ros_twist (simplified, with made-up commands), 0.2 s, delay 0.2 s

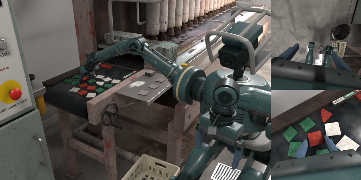R 214 -883 816, -5 -64 -77, -100 8 0, 57. L 395 132 930, 0 0 -100, 0 -100 0, 110. Base. Camera 955 395 1433, -61 -66 -44, -73 68 -2

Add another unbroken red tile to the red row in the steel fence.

right_twist: {linear: {x: 0.000, y: 0.000, z: 0.000}, angular: {x: 0.00, y: 0.00, z: 0.00}}
right_gripper: {position: 0.042}
left_twist: {linear: {x: 0.000, y: 0.000, z: 0.000}, angular: {x: 0.00, y: 0.00, z: 0.00}}
left_gripper: {position: 0.110}
cmd_vel: {linear: {x: 0.000, y: 0.000}, angular: {z: 0.00}}
